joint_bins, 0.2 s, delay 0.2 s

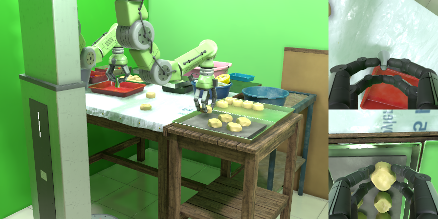R joints -1 9 14 83 130 135 121, 507 -187 55, 0 0 -100, 98 18 0, 30, tips 18 -23 146, 18 23 146, -18 24 146, -18 -24 146. L joints 21 -11 37 87 120 148 44, 426 330 96, 0 0 -100, -58 82 0, 13, tips 18 15 131, 18 -14 131, -18 -6 131, -18 5 131. Torso joints 739. Base. Camera -756 -1250 530, 66 69 -28, 72 -69 1

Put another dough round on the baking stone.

129 129 124 126 134 119 133 102 128 119 128 128 137 128 128 136 128 128 120 128 128 128 128 128 128 128 128 0 128 128 128 128 128 128 128 128 128 128 128 128 128 128 128 128
